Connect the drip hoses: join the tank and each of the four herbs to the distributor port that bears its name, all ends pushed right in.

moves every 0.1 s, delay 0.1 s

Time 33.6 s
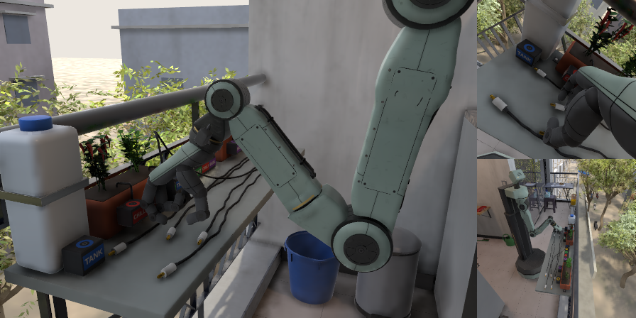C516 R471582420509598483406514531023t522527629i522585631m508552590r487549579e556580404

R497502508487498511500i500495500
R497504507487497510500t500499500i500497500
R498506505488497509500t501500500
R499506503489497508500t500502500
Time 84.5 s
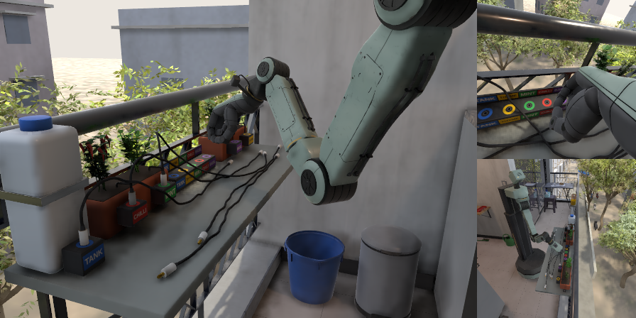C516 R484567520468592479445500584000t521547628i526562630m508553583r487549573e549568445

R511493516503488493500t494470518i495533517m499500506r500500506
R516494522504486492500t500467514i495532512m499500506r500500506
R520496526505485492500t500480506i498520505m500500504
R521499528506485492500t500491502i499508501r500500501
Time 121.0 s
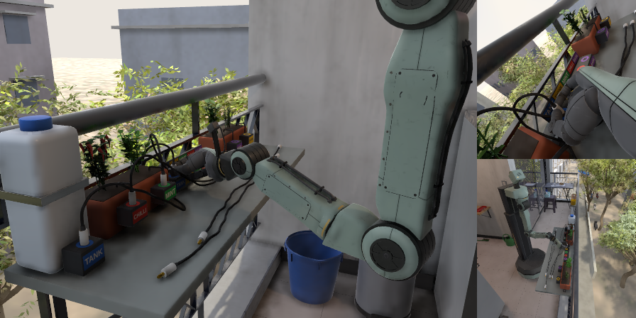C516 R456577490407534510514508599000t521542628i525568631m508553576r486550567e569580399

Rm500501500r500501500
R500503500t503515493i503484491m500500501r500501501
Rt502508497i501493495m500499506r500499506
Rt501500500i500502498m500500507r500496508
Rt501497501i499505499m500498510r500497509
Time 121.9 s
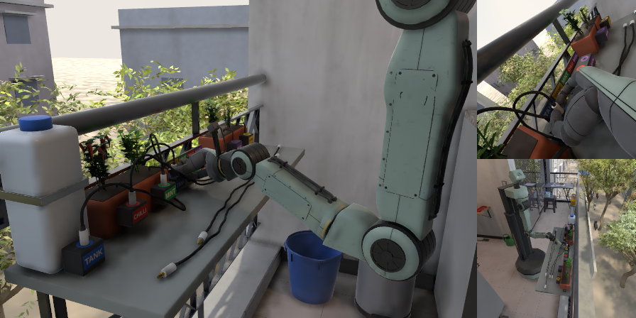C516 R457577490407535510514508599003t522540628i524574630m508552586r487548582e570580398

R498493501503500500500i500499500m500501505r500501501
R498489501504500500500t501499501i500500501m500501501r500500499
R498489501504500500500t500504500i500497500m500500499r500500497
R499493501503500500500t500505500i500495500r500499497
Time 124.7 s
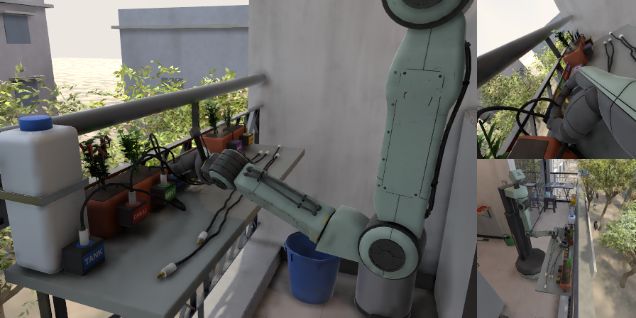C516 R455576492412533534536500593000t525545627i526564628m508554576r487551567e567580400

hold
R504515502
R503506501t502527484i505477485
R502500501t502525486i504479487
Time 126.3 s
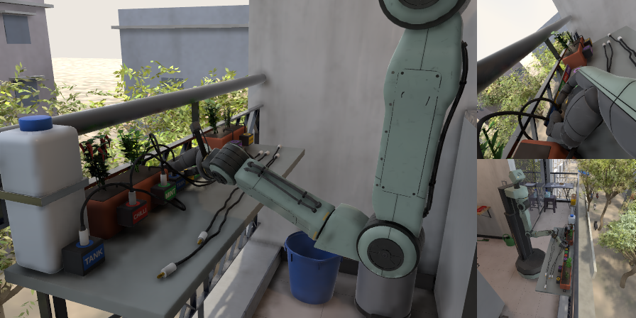C516 R456574492413534535537500593008t522537628i523577631m508552589r487548580e567580400

hold
R512499496t500498501i500501500
R524497494500499499500t500496501i500502500
R528496496498495496500t500494501i499505500
R527496501497492493500t500492500i499508500
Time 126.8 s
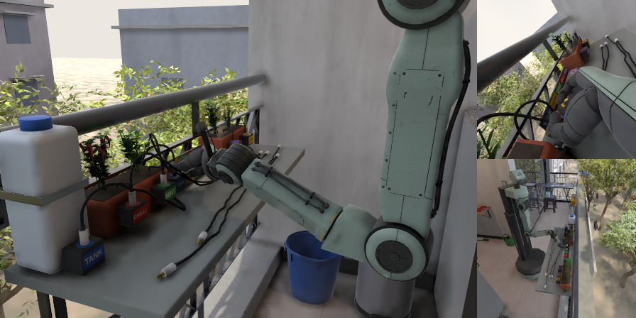C516 R461573491413535534536500593010t522535629i523577631m508553590r487548580e571580398

R524497505497490493500t500491500i499510500
R522497508498490493500t499490503i498511503
R522496510498490492500t496490509i497510508
R522495513498488491500t496490514i497510514
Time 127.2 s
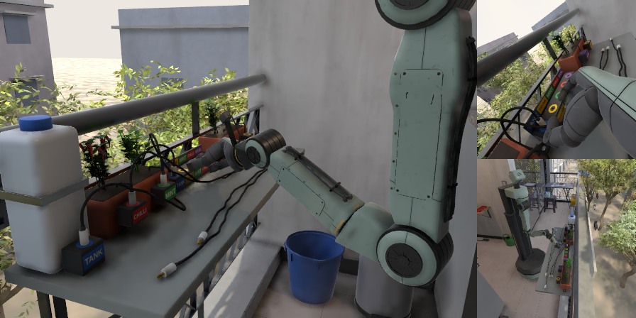C516 R472572492413545520523501597027t522524630i522588632m508553590r487548580e574580394

R522494518498487491500t499491514i499509515
R522495522499487490500t501493510
R522495525499486489500t502496505i500503504
R522496526499485488500t502498502i500501501
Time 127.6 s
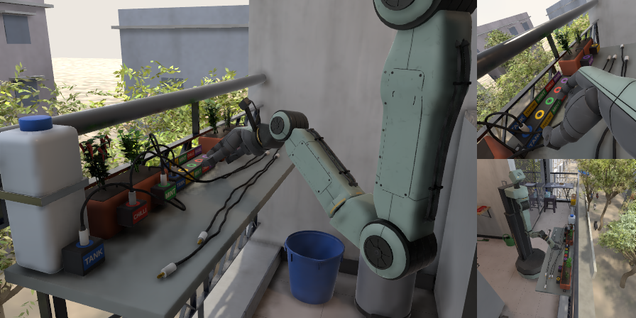C516 R482570498418557503505502600046t519512647i519602649m508553590r487548580e568580400

R522496527500485488500t500499500
R521497528501485488500t499499500
R520497528502485489500
R520497528502485489500
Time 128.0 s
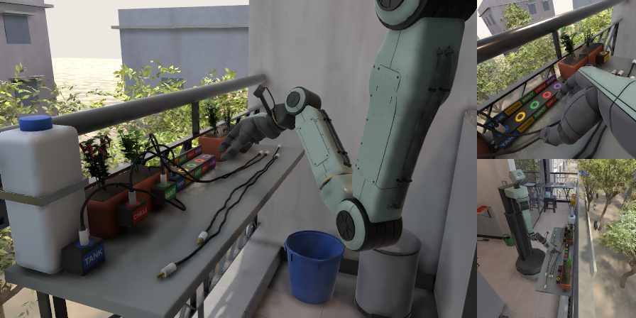C516 R492569509430570485483503598048t520510648i519603650m508553590r487548580e562578420

R520498529502486488500
R520498529503486489500
R519498528504485489500
R519498528505485489500
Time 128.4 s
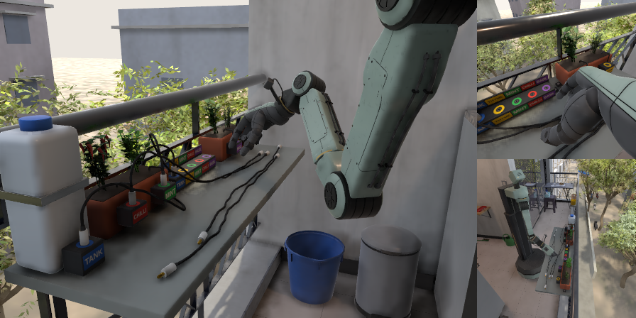C516 R503569523450582473459504591049t519509649i519603650m508553590r487548580e561570444

R519499528505486490500
R519499529505486490500
R518499528506486490500
R518500528507486491500
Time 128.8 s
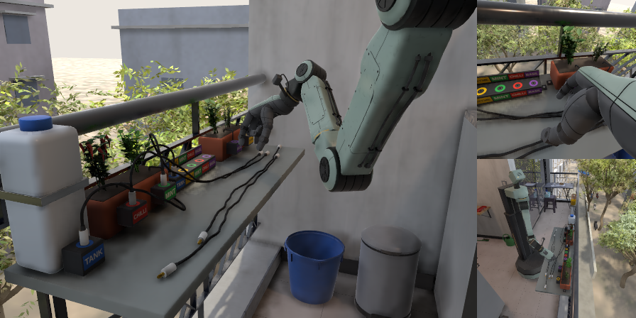C516 R511569534467590470442506581049t519509649i519603650m508553590r487548580e561563456

R518501528508485491500
R519501528508485491500
R519502528508486492500
R518504527509486493500
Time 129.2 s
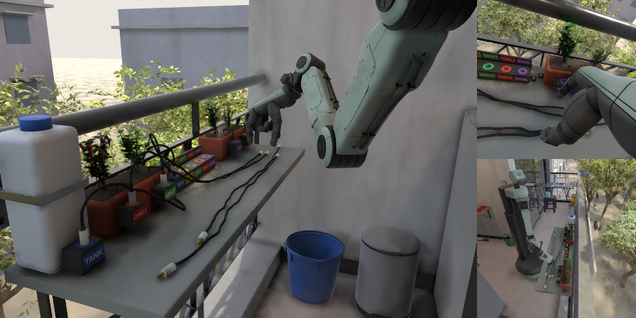C516 R520569547486596475426507567049t519509649i519603650m508553590r487548580e561554469

R517505526509485493500
R515508524509485493500
R513510521510486494500
R510512513509488495500
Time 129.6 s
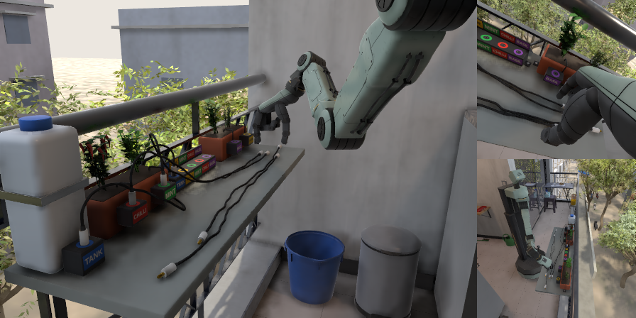C516 R529572559501599486413508549049t519509649i519603650m508553590r487548580e563545477

R505511507508490496500
R502508503505493498500
hold
hold
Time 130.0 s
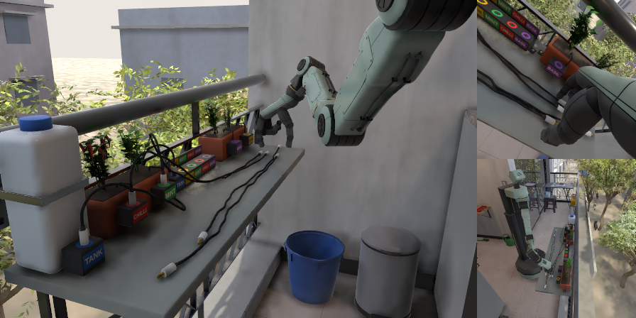C516 R532577563508600497407508536049t519509649i519603650m508553590r487548580e563544478

hold
R498504500499501496500
R496508501497501493500
R495510501496500491500
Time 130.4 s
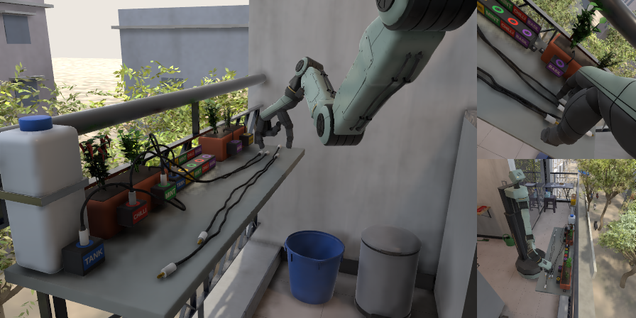C516 R531578563511599496407512536049t519509649i519603650m508553590r487548580e562544478

R496511501497500491500
R497511501498500495500
R500509500499500498500
R506506499
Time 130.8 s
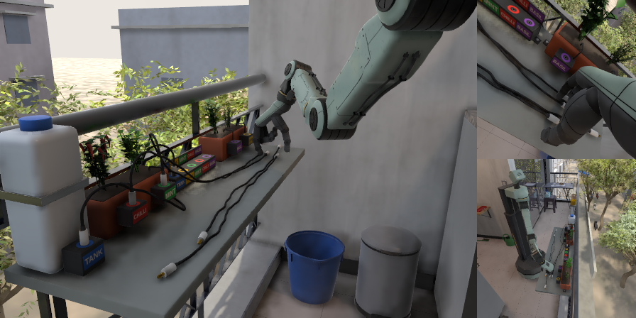C516 R530583564521597491409523535049t519509649i519603650m508553590r487548580e558541480

R512502498
R516500502
R518500506
R517500508
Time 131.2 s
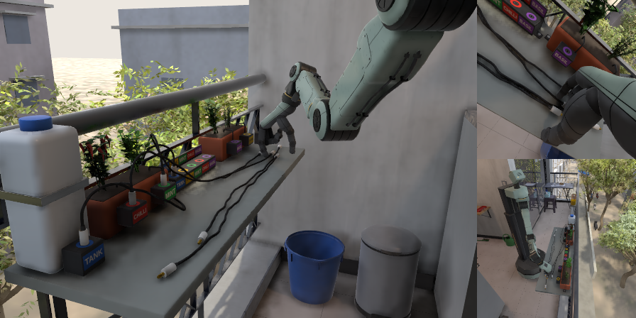C516 R536584564521597492409523535049t519509649i519603650m508553590r487548580e560541480

R513500507t500501499i500499499
R507496504t500505494i500495494
R501493502501500500500t501509486i500492488
R494493503503500500500t502511482i502491485
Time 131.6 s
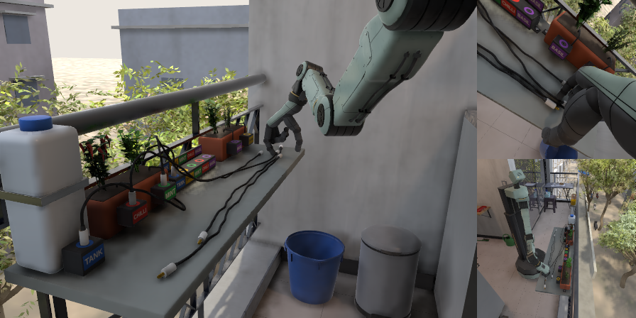C516 R541583567521597492409523535042t520514645i520598646m508553590r487548580e563539482

R489496504505499501500t502509487i502492487
R486498505508498501500t501508494i502491493
R484498505511498502500t501509498i502491497
R484499505512498502500t500508499i501490499
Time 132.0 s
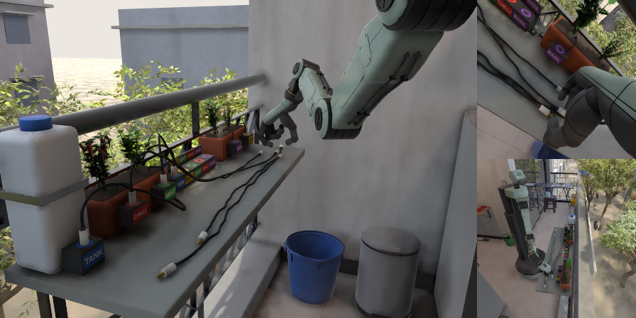C516 R536581569520598501408518536024t522526629i522586631m508553590r487548580e561541480

R484500506513498502500i500495500
R484501506513499502500t500501500i500495500
R484502506512499503500
R484502506512499503500t500501500i500498500
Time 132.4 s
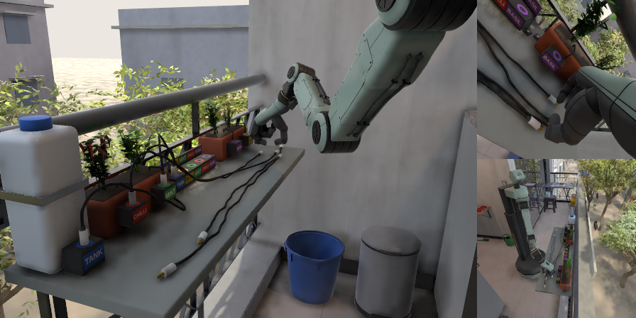C516 R528581573516597520407508536013t522532629i523578631m508553590r487548580e559548474

R484502505512499502500t500503500
R486502505512500502500t500500499i500499500
R488502504511500502500t501503498i501495498m500500498r500500498
R494502502t500501500i500500499m499500500r500499500
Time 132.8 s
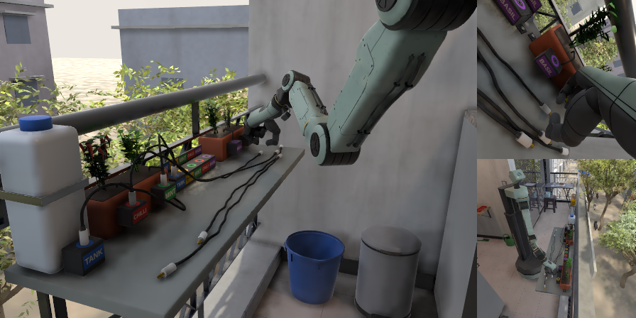C516 R522582576513592537407499536011t522534628i523576631m508553590r487548580e557553468

R498500501502500500500t500501500i500499500r500499500
R500500500501500500500t500501501i500503501m500500501r500500501
hold
R501501500
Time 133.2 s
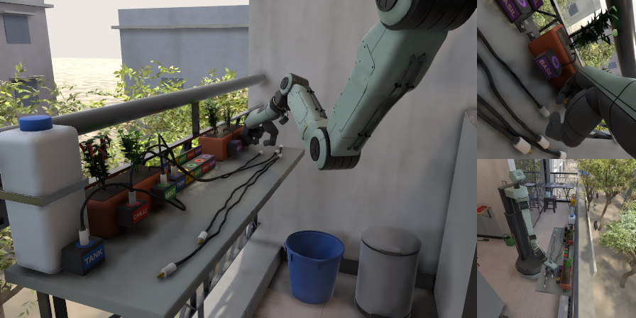C516 R520582576512591541407497536009t523536629i524576630m508553590r487548580e557555466

R500506500
R500513499499500499500
R500517498499500498500
R499516499499500498500
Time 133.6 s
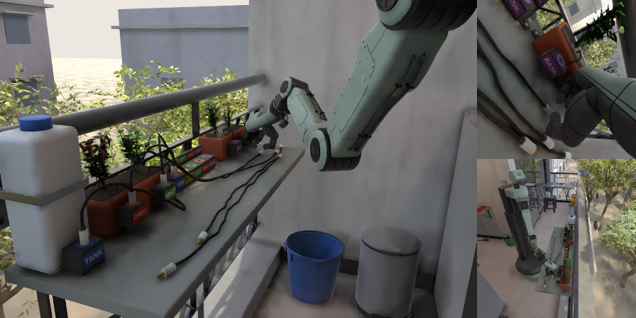C516 R521586576513591540407498536009t523536629i524577630m508553590r487548580e557556465

R499513499
R500510499
hold
hold
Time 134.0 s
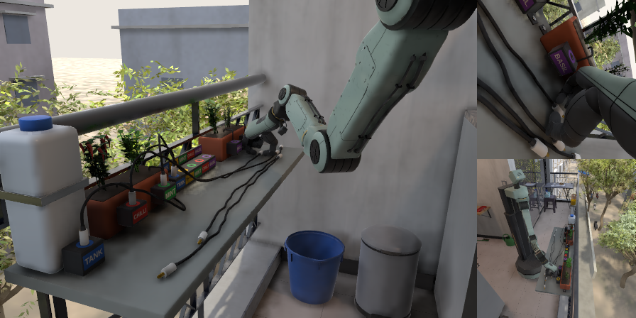C516 R521591576515591539407499536009t523536629i524577630m508553590r487548580e557557464

Rt500502500i500499501
Rt500505500i500496501
hold
R500502500i500495500
Ri501495500
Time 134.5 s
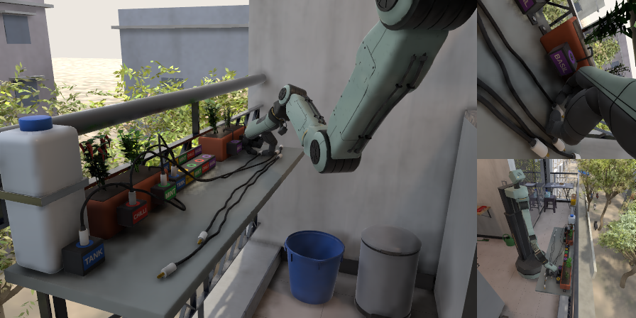C516 R521591576514591539407499536004t523540629i524574631m508553590r487548580e557557464

Ri501495500
Rt500499500i500500501
Rt500505497i500495497m500500498r500500498
Rt501512493i502489494m500499496r500500496
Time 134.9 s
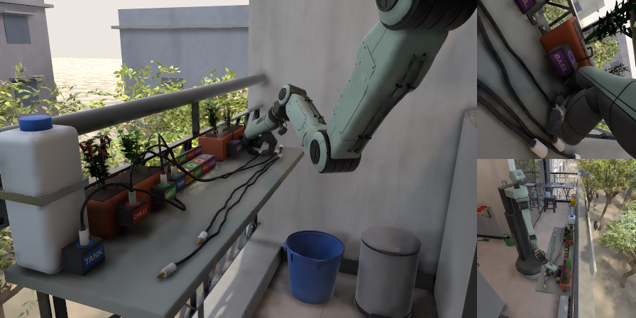C516 R520591576514591539407499536002t522540629i525570631m508553590r487548580e557557464

Rt502517491i503485491
Rm500500496r500500496
Rt502517491i503484491m500500496r500500497
Rm500500496r500500497
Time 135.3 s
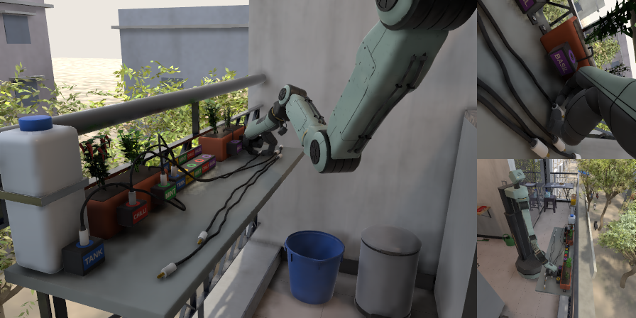C516 R520591576514591539407499536000t522542628i524570630m508552585r487548575e557557464

Rm500500496r500501497
Rt503515493i498484491m500500496r500501497
hold
Rm500501497r500501497
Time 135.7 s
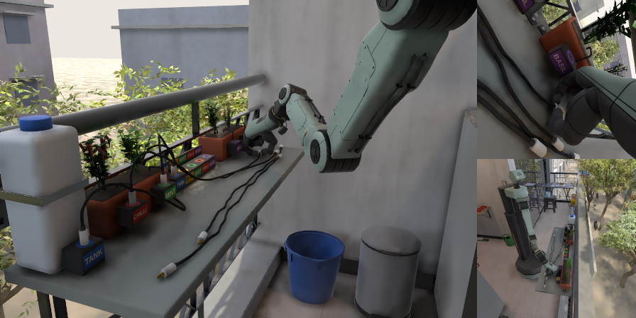C516 R521590576514591539407499536000t521544627i529569630m508552580r487549571e557557464

hold
hold
Rt505515492m500501498r500502499
hold
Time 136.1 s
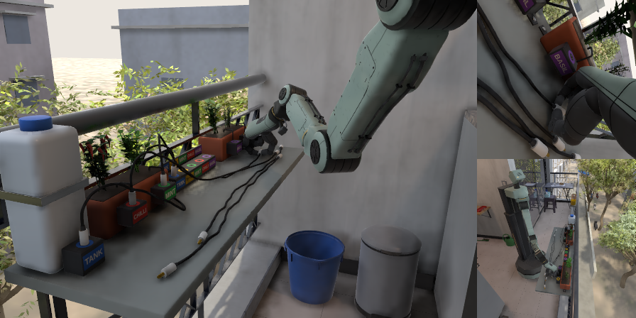C516 R521591575514591539407499536000t521543627i525569630m508553577r487550568e557557464

hold
hold
R500496500499501500500
R500489500497504501500
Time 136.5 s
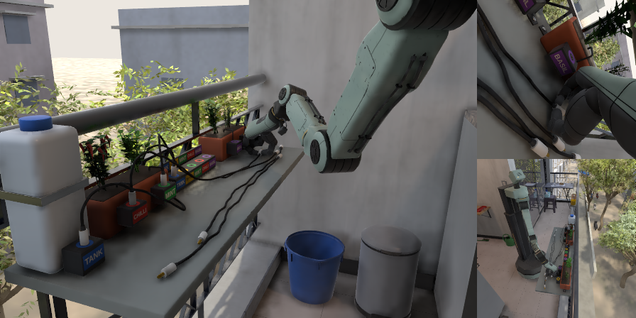C516 R520591576514591539407499536000t522543628i525569630m508554575r487552568e557557464

R499484500494507503500t503514493i502485491r500500499
R498483498490510504500t503510496i502489494
R497482497489512505500t502506498i498493496m500500499
R495480495489513507500i495493495
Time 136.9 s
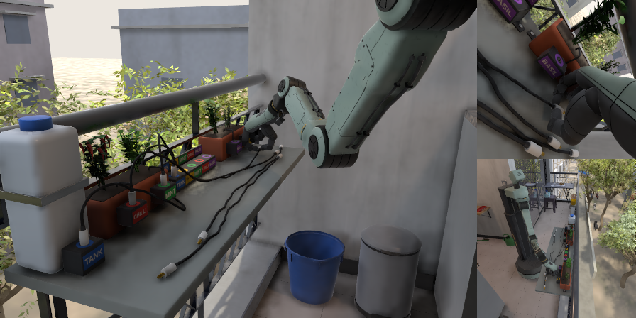C516 R520585575514595529411500545000t523543628i531568630m508554575r487552567e556554468

R494479493489513507500
R493480491489512507500i501493496m500500501
R491482489489512508500
R490484488490513509500i501494497
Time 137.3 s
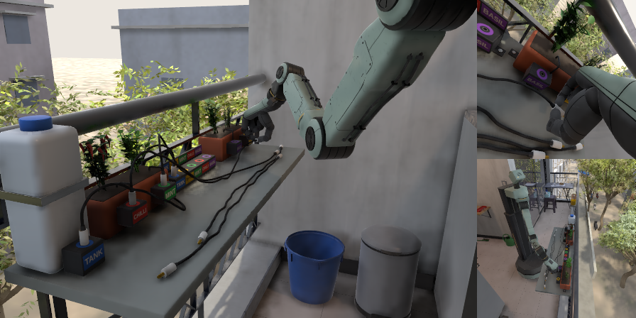C516 R517577571508599511421500561000t524542629i524569630m508554575r487552567e555550471

R489486486490513509500t501508496i501493496
R488488484491512510500t501510495i501491495
R488491484491512510500t501512494i502489494
R487493483491513510500t502514493i503488493
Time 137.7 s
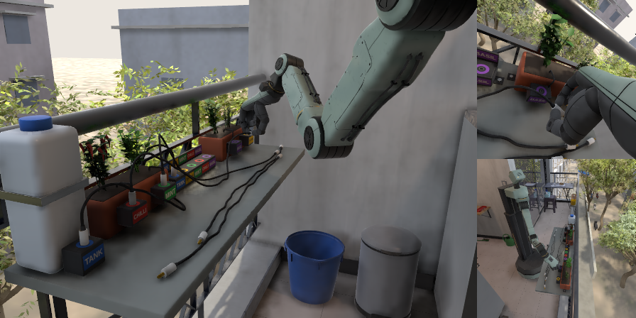C516 R512570564494600496435499576000t524542629i524569630m508554576r487552567e554551471

R486494483492513511500t501512494i502489494
R486496482493512511500t502513493i502488493
R486497481494512511500t502515492i502486491
R486498481494512512500t502514493i503487492
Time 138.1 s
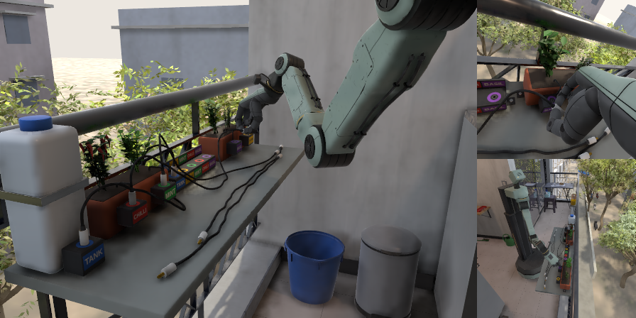C516 R505568556476596487451500587000t524543628i524569630m508554576r487552567e554555466

R486499482494512513500t501509496i501491495m500500499
R486500482495513513500t500506497i499493496
R486500481496513512500t501506497
R485501481496512513500
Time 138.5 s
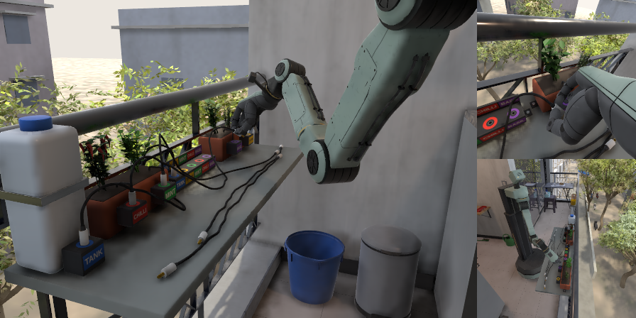C516 R498567548456589486469500595000t524542628i525569630m508554575r487552567e554562457

R485501481497512513500m500500501
R485502481498513513500
R484502482498513513500
R484503482499512513500t501508496
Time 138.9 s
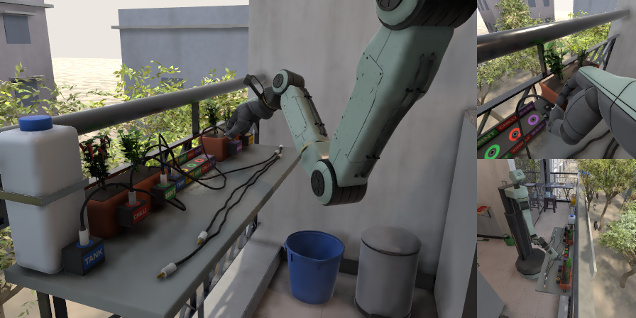C516 R490567539436576494490500600000t524542628i524569630m508554575r487552567e555571440

R484504482500512513500t500507497
R483505483500512514500
R482506484501513514500
R482506485502513513500
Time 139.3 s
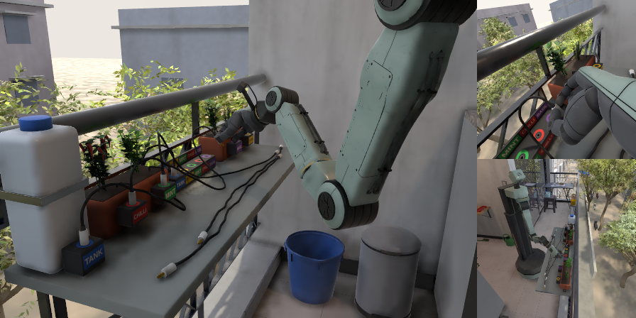C516 R482568532422562507509500600000t524542628i524569630m508554576r487552567e557576425

R483507486502513513500t501508497
R485508489503513513500t501507497
R487508491504512513500
R488507493504512512500
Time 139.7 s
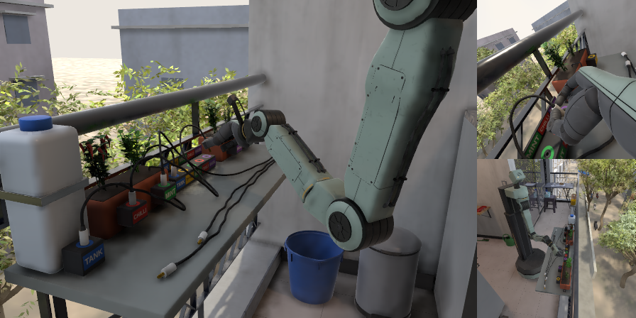C516 R475570528415547523527500596000t524542628i524569630m508554576r487552567e559579416

R490506495504511511500t501509496i502492495
R493504497504509510500t501508497i502492496
R497503498502506506500t501507497i501493496
R499501499
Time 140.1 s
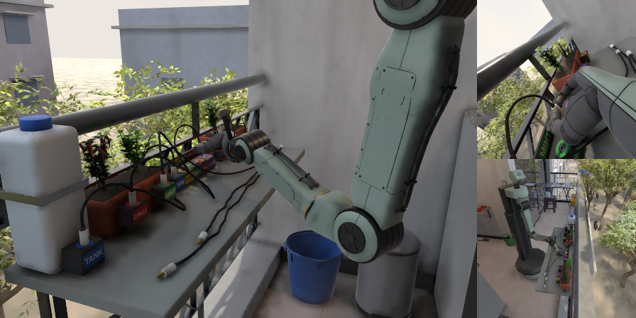C516 R471571526414531540542500591000t524542628i525569630m508554576r487552567e560580410

hold
hold
R500502501503500504500
R500504501505500509500
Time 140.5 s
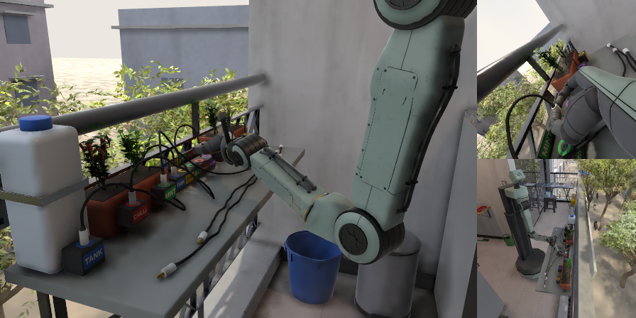C516 R471572526414529542544500590000t524542628i524569630m508554576r487552567e560580409

R500505500506499511500i502492496
R500503500506499510500i501493496
R500503499503500506500
hold
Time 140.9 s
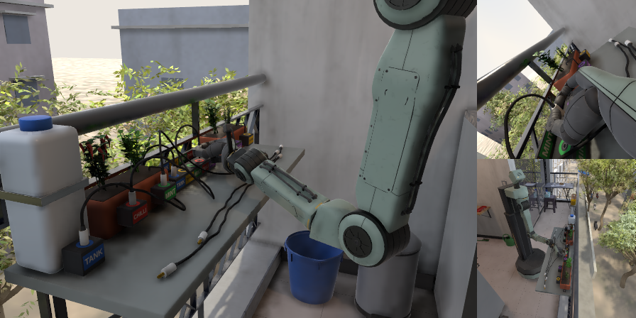C516 R470573526410513543543498590000t524542628i525569630m508554576r487552567e562580407

hold
hold
R500501500498500496500
R500502500496500493500
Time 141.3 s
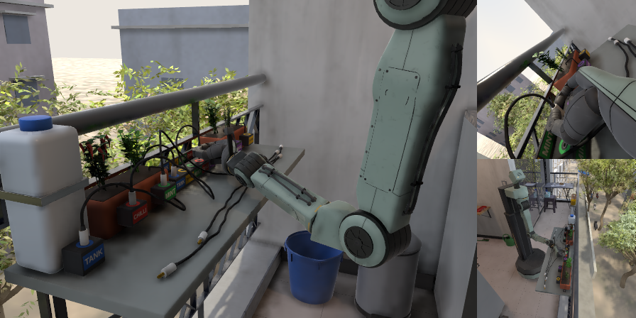C516 R470573526411512543543499590000t524542628i524569630m508554576r487552567e562580407

R500503500497500495500
R500505500
R500505500
R500504500
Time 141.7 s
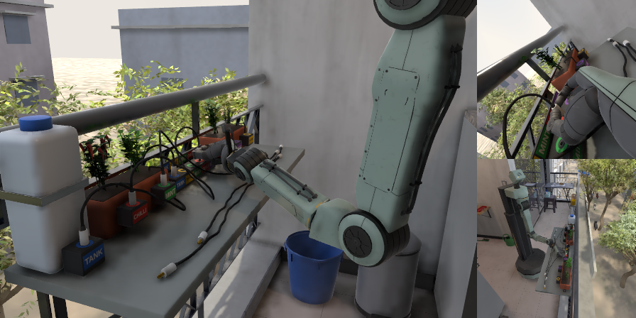C516 R470575526411519542543499590000t524542628i524569630m508554576r487552567e562580407

R500504500t500508496i502491495
R500504500499500500500t500510495i502490494
Rt500512494i503488493
Rt500514493i503486492
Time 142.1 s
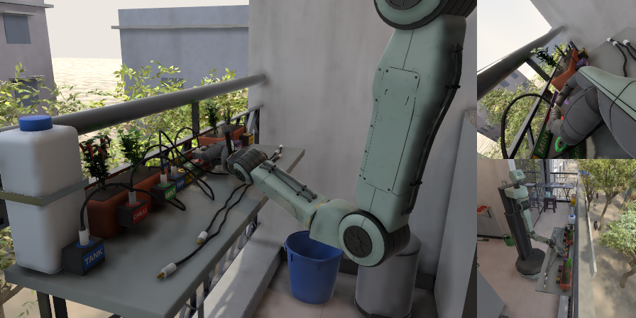C516 R470575526411519542543499590000t525542628i525569630m508554576r487552567e562580407

Rt500516491i502484490
R501502499
R501502498t501516492i499485490
R501502498
